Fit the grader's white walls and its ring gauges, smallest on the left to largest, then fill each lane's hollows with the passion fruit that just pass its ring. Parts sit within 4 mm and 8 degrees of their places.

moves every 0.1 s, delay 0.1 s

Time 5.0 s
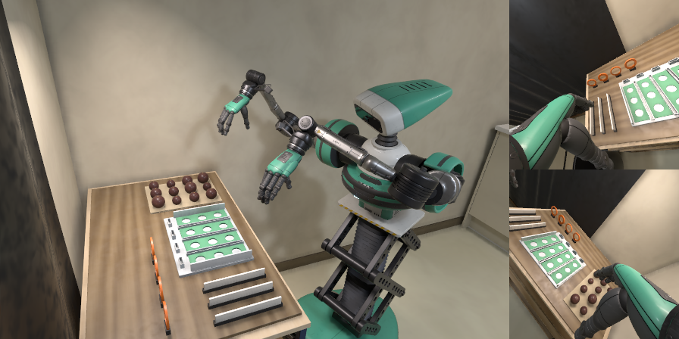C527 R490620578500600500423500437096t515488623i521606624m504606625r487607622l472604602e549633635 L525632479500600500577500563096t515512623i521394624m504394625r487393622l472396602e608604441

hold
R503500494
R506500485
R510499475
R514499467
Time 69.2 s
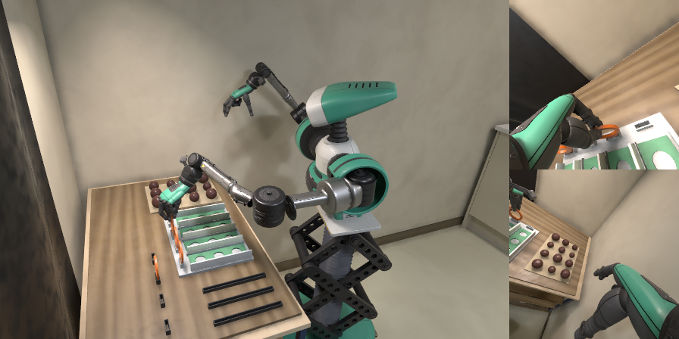C527 R491620629500600500401500489096t515488623i523606624m506606625r490540567l479539560e569629663 L435675504498600496585504552001t514463625i523449626m505445625r490457556l478458551e518634459

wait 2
L500505500t504486496i499504499m500505498
Lt501498500i500501500m500501500
Lt500501500i500499500m500499500
L500505500t500501500i500499500m500498500
L500503500500499500500t500501499i500498500m500498499
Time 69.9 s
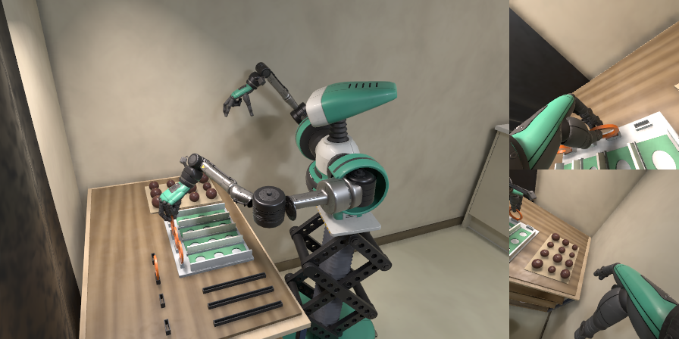C527 R491620629500600500401500489096t515488623i523606624m506606625r490540567l479539560e569629663 L435676505498600496585504552003t514465626i524449626m505445625r490457556l478458551e518634459

L500499499t501498499i500499500m500501500
L501489495500500500500t501502499i500493501m500496500
L500479488500502501500t501507499i501484500m500491500r500501502l500501501e503488489
L500478473500504501500t502513499i500474498m500485500r500502506l501502505
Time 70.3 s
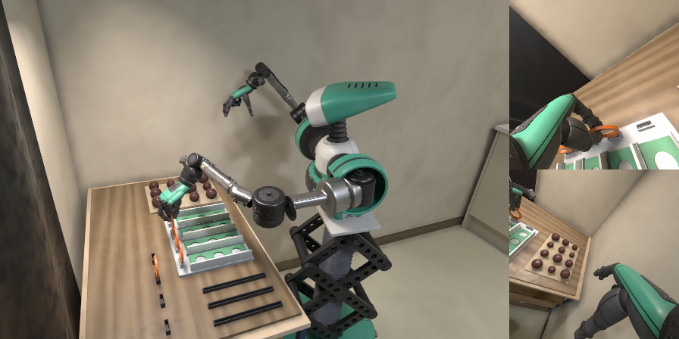C527 R491620629500600500401500489096t515488623i523606624m506606625r490540567l479539560e569629663 L435674503498600496585504553007t514467625i523449626m505442625r490457556l478458551e518634459

L501482458500505502500t501509499i500483498m501490500r500502504l500502504
L501488449500506503500t500504500i500492499r500502507l501502504
L500492446500507503500t500499500i501501501l501501504
L500497446500508503500r500501505l501500504e525500463
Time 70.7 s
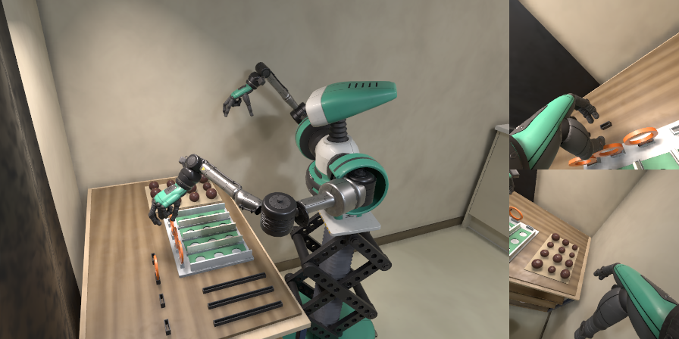C527 R491620629500600500401500489096t515488623i523606624m506606625r490540567l479539560e569629663 L435667485494600496589508546032t515477624i523429625m506430625r490460563l478461556e524631445

L500499447500508503500e526499466
L500501451500506502500i500501500
L500503455500503502500l500500501
L500504463500502501500
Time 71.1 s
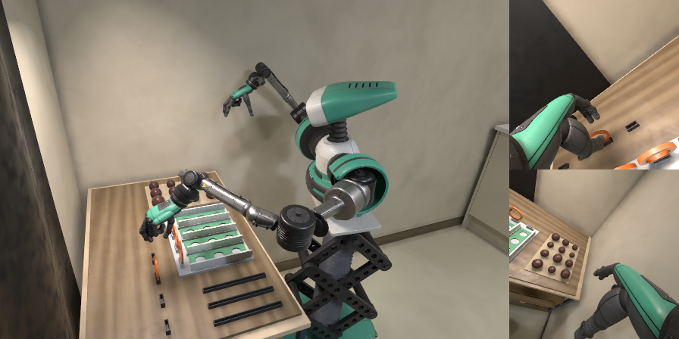C527 R491620629500600500401500489096t515488623i523606624m506606625r490540567l479539560e569629663 L434667463490599496592511536030t515476624i524430625m506430625r490460566l479461559e534632431

L500504472
L500502484
hold
hold
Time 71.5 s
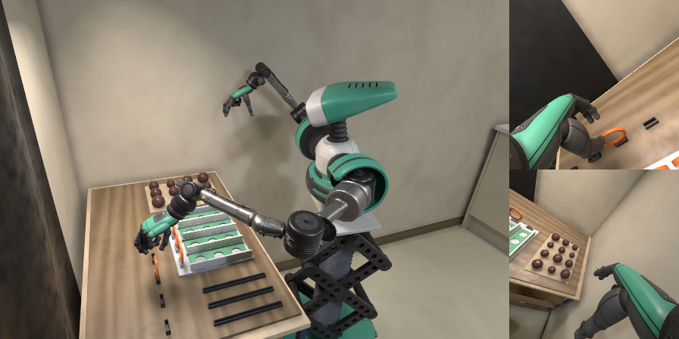C527 R491620629500600500401500489096t515488623i523606624m506606625r490540567l479539560e569629663 L434668453489599497593511535030t515476624i524431625m506430625r490460566l479461560e539633426

hold
hold
hold
L500510501500499500500t500496500i500505500m500504500
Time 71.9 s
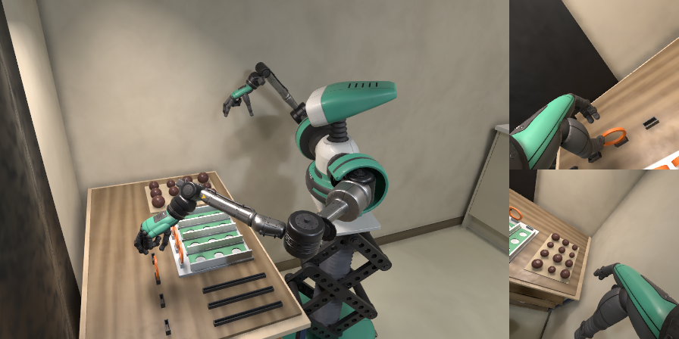C527 R491620629500600500401500489096t515488623i523606624m506606625r490540567l479539560e569629663 L434668453489599496593511535030t515476624i524431625m506430625r490460566l479461560e539633426

L500520501
L500523501i500505500m500504500
L500519500t500497500i500505500m500504500
L500511500t500497500i500505500m500504500
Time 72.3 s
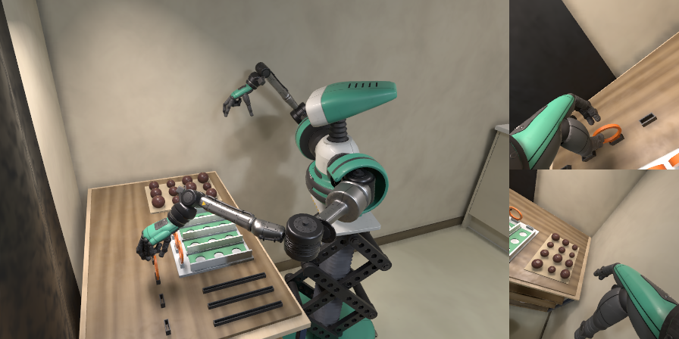C527 R491620629500600500401500489096t515488623i523606624m506606625r490540567l479539560e569629663 L434675453489599496593511536022t515472624i524435625m506434625r490460566l479461560e539635426

L500503500t500497500i500506500m500504500
Lt500497500i500506500m500504500
Lt500497500i500506500m500504500
Lt500496500i500506499m500504500
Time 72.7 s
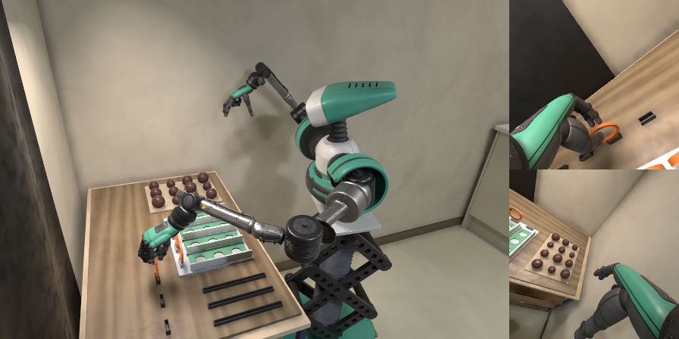C527 R491620629500600500401500489096t515488623i523606624m506606625r490540567l479539560e569629663 L434678453489599496593511536013t515469624i524442626m506439625r490460566l479461560e539637426

Lt500496500i500506499m500504500
Lt499496500i500504500m500504500
Lt500501500i499500500m500505500
Lm500505500
